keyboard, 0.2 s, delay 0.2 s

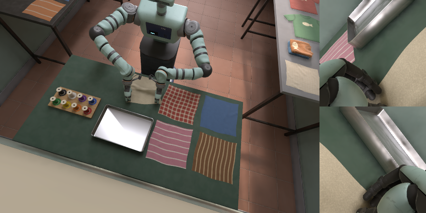R -136 961 501, 0 100 0, -10 0 -99, 13, tips 14 25 105, 18 51 106, 3 52 105. L 55 961 493, 0 100 1, 10 -1 100, 16, tips 12 -24 105, 17 -52 105, 3 -52 105. Base. Camera 1754, 7 91 42, 100 -8 0

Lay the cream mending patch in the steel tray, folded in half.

R> a5 s1 e2 x1 middle 0 1 0 L> a6 s10 e2 x5 thumb 0 -1 0
